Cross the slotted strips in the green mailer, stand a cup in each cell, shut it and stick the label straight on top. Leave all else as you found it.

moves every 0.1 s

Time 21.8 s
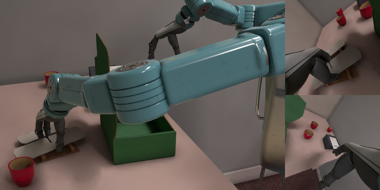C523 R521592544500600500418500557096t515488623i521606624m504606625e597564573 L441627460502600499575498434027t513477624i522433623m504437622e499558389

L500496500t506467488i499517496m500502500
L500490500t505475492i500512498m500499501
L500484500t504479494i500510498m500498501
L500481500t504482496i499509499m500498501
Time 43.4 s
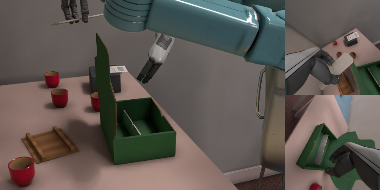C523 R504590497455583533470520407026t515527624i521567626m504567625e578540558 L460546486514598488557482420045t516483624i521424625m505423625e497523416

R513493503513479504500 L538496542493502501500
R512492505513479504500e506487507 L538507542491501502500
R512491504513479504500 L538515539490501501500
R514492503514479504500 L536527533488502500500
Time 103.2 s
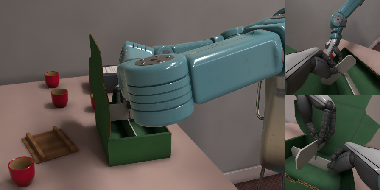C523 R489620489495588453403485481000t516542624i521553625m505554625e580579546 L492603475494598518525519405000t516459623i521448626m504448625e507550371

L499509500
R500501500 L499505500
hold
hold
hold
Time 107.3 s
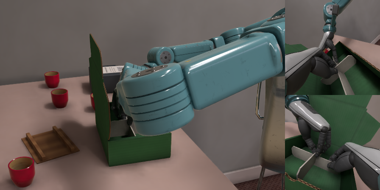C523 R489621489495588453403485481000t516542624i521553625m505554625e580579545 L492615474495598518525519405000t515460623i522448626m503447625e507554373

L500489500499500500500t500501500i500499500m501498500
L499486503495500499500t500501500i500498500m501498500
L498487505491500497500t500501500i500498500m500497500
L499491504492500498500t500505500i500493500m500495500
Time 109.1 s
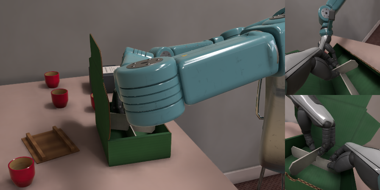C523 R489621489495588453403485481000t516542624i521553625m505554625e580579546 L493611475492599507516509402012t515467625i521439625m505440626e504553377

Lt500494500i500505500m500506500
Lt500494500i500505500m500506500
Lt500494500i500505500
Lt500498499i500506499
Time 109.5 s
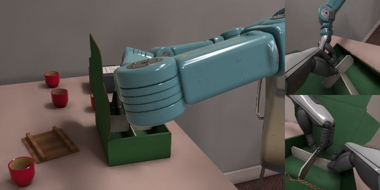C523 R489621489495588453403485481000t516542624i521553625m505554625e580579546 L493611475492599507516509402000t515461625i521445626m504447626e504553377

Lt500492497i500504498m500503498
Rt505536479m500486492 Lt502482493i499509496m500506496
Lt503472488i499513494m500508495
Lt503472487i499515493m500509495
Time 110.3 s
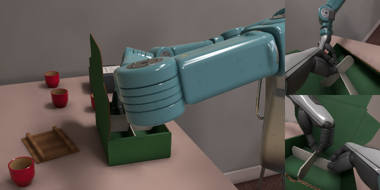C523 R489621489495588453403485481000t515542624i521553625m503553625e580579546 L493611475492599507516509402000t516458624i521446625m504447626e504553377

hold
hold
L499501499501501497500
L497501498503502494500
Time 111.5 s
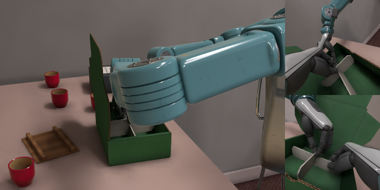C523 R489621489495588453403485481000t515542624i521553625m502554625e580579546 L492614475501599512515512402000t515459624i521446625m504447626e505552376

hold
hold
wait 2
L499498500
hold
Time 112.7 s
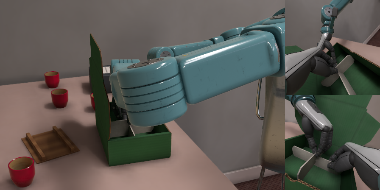C523 R489621489495588453403485481000t515542624i521553625m502553625e580579546 L492614475501599513515513402000t515459624i521446625m504447626e505552376

Lt500493498i500504499m500503499
Lt500501500i500499500m500499500
Lt500501500i499498500m500499500
Lt500501500i500498500m500498500
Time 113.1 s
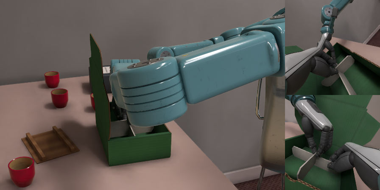C523 R489621489495588453403485481000t515542624i521553625m502553625e580579546 L492614475501599513515513402000t515461625i522445626m504446626e505552376

Lt500501500i500498500m500498500
Lt500505499i500495499m500494499
Lt500506499i500495499m500494499
Li500497500
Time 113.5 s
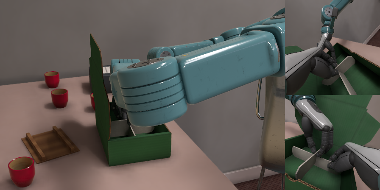C523 R489621489495588453403485481000t515542624i521553625m502554625e580579546 L492614475501599513515513402007t515463624i521441625m504442626e505552376

Lt500503500
hold
hold
L500496500
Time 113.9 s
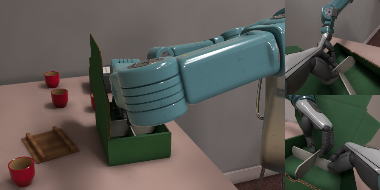C523 R489621489495588453403485481000t515542624i521553625m502554625e580579546 L492614475501599513515513402013t515467624i521439625m504439625e505552376

L500492500499500500500
L501491503495498503500
L501492505492496505500
L501495505494496504500
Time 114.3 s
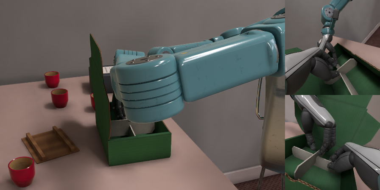C523 R489621489495588453403485481000t515542624i521553625m502554625e580579546 L492611475497600507517507402013t515467624i521439625m504439625e503551378

L500498502
hold
hold
Lt500497500i500503500m500503500
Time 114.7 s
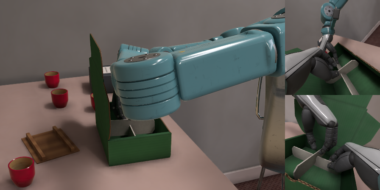C523 R489621489495588453403485481000t515542624i521553625m502554625e580579546 L492610476496600505519505402013t515467624i521439625m504439625e503551379

Lt500495500i500505500m500505500
Li500505500m500505500
Lt500496500i500505500m500505500
Rt504536480m503488493 Lt500496500i500505500m500505500
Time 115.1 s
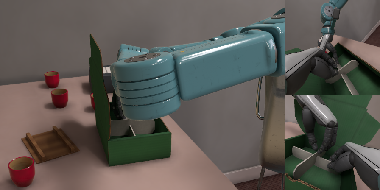C523 R489621489495588453403485481000t515542624i521553625m502554625e580579546 L492610476496600505519505402003t515463624i521444626m504444625e503551379

Lt500496500i500505500m500505500
Lt500496500m500504500
Lt500498499i499503499m500502499
Lt501488495i499510496m501505497
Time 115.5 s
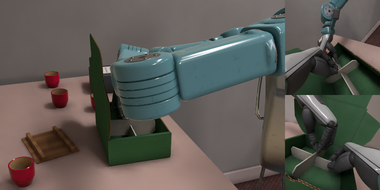C523 R489621489495588453403485481000t515542624i522553625m506554625e580579546 L492610476496600505519505402000t515460624i522448626m504449626e503551379

Lt503477490i498517493m501508496
Lt502483494i499512495m500505498
Lt501493498i499506498m500501500
L500501499500502500500t501500500i500502499m500499501
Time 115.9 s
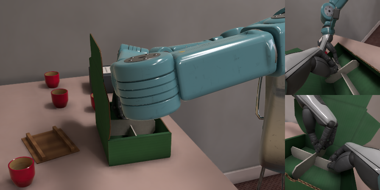C523 R489621489495588453403485481000t515542624i522553625m506554625e580579546 L492610476496600505519505402000t515456623i522450625m504452624e503551379

L501502498500504500500t500500499i499501499
Rm499487493 L501504498500505501500
L501505498500504500500t500498499
L500506499499501500500
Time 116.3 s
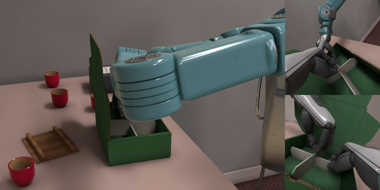C523 R489621489495588453403485481000t515542624i522553625m507554625e580579546 L492611475496600505514506401000t515459623i521449625m504451625e503551378

L499507500499495500500
L500508500500492500500
L500508500500491500500
L500507500500491500500
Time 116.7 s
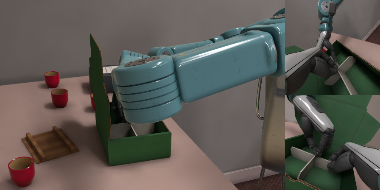C523 R489621489495588453403485481000t515542624i522553625m507554625e580579546 L492614475496600504521505402000t515459623i521449625m504451625e503553378

L500507500500493500500
L499506500500496500500
L499506500500498500500t501493498i500506498m500502499
Rt504536479m498486492 Lt502481492i499513494m500505497
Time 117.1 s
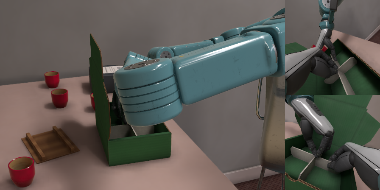C523 R489621489495588453403485481000t515542624i522553625m507554625e580579545 L492615475495600504529505404000t515459623i521449625m504451625e503554379

Lt504471485i498520490m501509495
L499506500
Lt503478488i497515492m500507496
Li498517492
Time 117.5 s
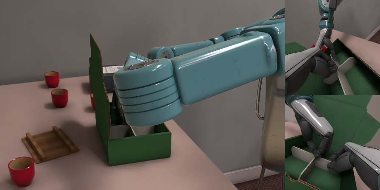C523 R489621489495588453403485481000t516542624i522553625m507553625e580579546 L492616475495600504529505405000t514455622i520450625m506453623e503554379

Lt504475486i499520490m499507496
L498506499t505475487
L499507499
L499508499
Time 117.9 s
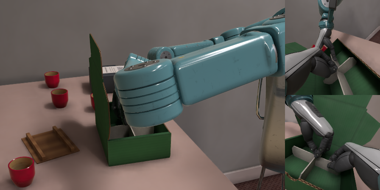C523 R489621489495588453403485481000t516542624i522553625m507553625e580579545 L492616475495600504529506405000t513454622i520450625m504454623e503554379

L499507499t505475487i498520490
L499503499
L499497499
L499491500t505475487i497519490
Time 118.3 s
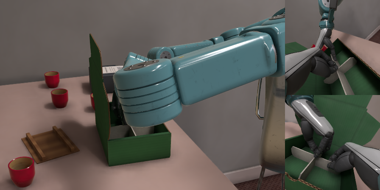C523 R489621489495588453403485481000t516542624i522553625m507553625e580579546 L492616475495600504529505405000t514453622i522451625m504453623e503554379

L500486500
Rt505536480 L500489500
L500496500
hold
Lt504479489i498517492m501506497
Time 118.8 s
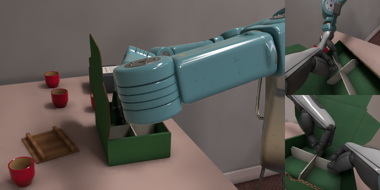C523 R489621489495588453403485481000t516542624i522553625m507553625e580579546 L492612475495600504529505405000t514453622i522451625m504452624e503553378

Lt503486493i499512494m500504498
Rt502520492i498486494m498492496 L500498500t502492495i500507497m499499500
Rt500501500i500499500m500499500 L500493500t500513501i501489502m498481503
Rt500499500i500501500m501501500 L500485498t499540504i498462505m498463504
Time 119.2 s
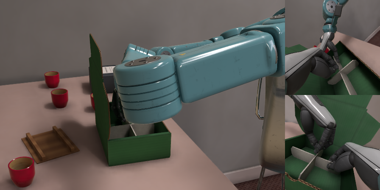C523 R489621489495588453403485481000t516540625i521553626m506554625e580579546 L492611475495600504529505405000t514452620i524451625m503448625e503552378

Rt500499500i501502500m501502500 L501477495t499546503i500455502m499460502
Rt500499499i500502499m501502499 L503474484499500499500t500536501i500473500m502478500
Rt500498499i500502499m500503499 L506476468498501497500t500517499i498485498m502488498
R500499500t500491499i500508500m500509500 L509479455498501496500i498495498
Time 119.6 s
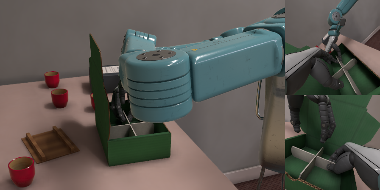C523 R489621489495588453403485481004t516538624i522556625m508557624e580579546 L494600465497600502529503404074t514499624i523409627m503410627e507548371

R500496499t499485500i500513500m499514501 L510482449498500496500t501501500
R500490500t499483501i500517501m498517501 L509482447498500497500i499499499
R500483500t500482500i500517500m497518500 L508482447498500497500
R500474500t500483500i500517500m498518500e497485508 L507483446498499497500m501500499
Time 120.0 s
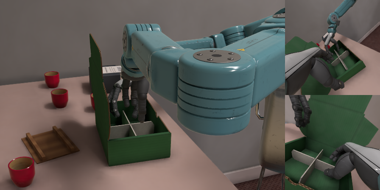C523 R489616489495588453403485481044t515518624i522576626m505578625e580578547 L498592443502600500529500404076t514499624i522408626m503408626e523543354

R500464500t500482500i499518500m499518500 L505484445498498497500e549497469
R506464507501502499500t500486500 L502483445498498498500
R518470521504506498500m499505500 L499484446499497498500i499500500
R528479534506509497500 L492485447499494499500
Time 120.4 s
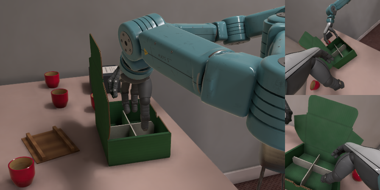C523 R494602495494590457402487486074t515502624i521591626m504592626e581570554 L498585421504600499533498406076t515499624i521408626m504408625e544542343

R533486540507511497500 L483487449501491500500
R535492542507511496500 L470493459502488501500e517504495
R535494543507512496500 L457500475504486502500e496505501
R535496544508512496500 L449507494505485503500
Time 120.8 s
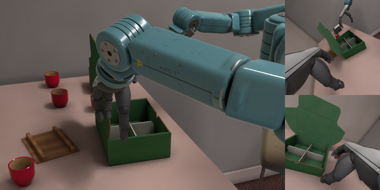C523 R508599513492594468400492502075t515501624i521591626m504592626e594567569 L484583407502600505549503413076t515499624i521408626m504408625e551543340

R536496543508512496500 L447512508505487503500
R536496543508512495500e532488524 L448517516504488502500
R536497543507512495500e533486522 L449519520504490501500
R536498544507512495500 L450520522503491500500
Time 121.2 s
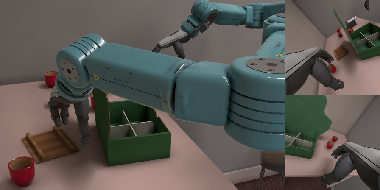C523 R521597529492597478402496517075t515501624i521591626m504592626e608563579 L465589412499599511561509421076t515499624i521408626m504408625e537543345

R536497544508511495500 L450521523502492499500
R535496543508511495500 L451522523502493498500
R535497543508512496500 L451524521501494496500
R534497542508512496500 L454523518500495495500
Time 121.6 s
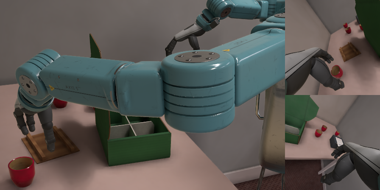C523 R538596550495600492406499535075t515501624i521591626m504592626e623559585 L442599422504599514570507429076t515499624i521408626m504408625e519544357

R532496539507511496500 L459521515500497495500
R527496533506509496500e526489505 L469517511500498496500
R521497525504507497500e520490503 L479511507499499497500
R513498516503505498500 L489506504
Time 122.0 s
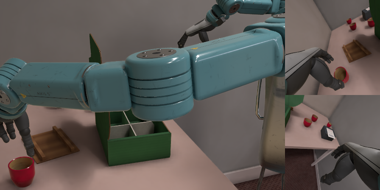C523 R549594563499600499412500547075t515501624i521591626m504592626e634555587 L431605425509599513572503430076t515499624i521408626m504408625e507547371

hold
R501500501 L499501501
hold
hold
L500504500
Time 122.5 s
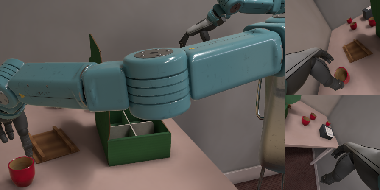C523 R550594564500600500412500548075t515501624i521591626m504592626e636554587 L431605426509599513572503430076t515499624i521408626m504408625e506548372

L500509500
L500516500
L500521500
L500524499
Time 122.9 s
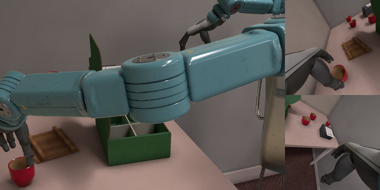C523 R550594564500600500412500548075t515501624i521591626m504592626e636554587 L431612426509599513572503431076t515499624i521408626m504408625e506550373

L500524500e496505506
L500520500
L500514500
L500509500
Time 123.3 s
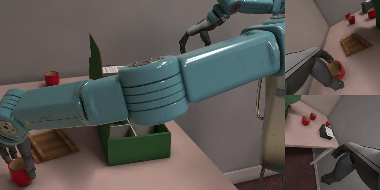C523 R549594564500600500412500548075t515501624i521591626m504592626e636554587 L431620426509599513572503430076t515499624i521408626m504408625e505552375

L500505500
L500502500
hold
hold
Lt501494500i500503500m500505500
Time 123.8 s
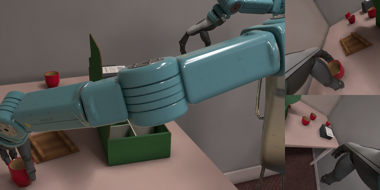C523 R549594564500600500412500548075t515501624i521591626m504592626e636554587 L431621426509599513572503431076t515499624i521408626m504408625e505552375

hold
Lt500494500i500503500m500505500
Lt500494500i500504500m500505500
Lt500494500m500505500
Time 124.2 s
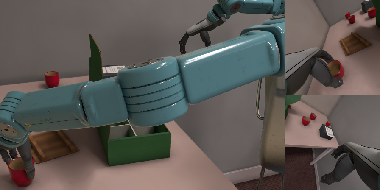C523 R549594564500600500412500548075t515501624i521591626m504592626e636554587 L431621426509599513572503430062t515491624i521412626m504415625e505552375

Lt500495500i500504500m500505500
Lt500496500i500504500m500505500
Lt500496500i500504500m500505500
Lt500496500i500504500m500505500
Lt500501500i500504500m500499500
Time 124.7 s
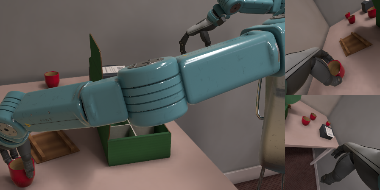C523 R549594564500600500412500548075t515501624i521591626m504592626e636554587 L431620426509599513572503430053t515487624i521417626m504420625e505552375

Li500504500m500499500
Lt499500500i501500500m500501500
Lt500493500i500502500m500503500
Lt501488499i500505499m500505499
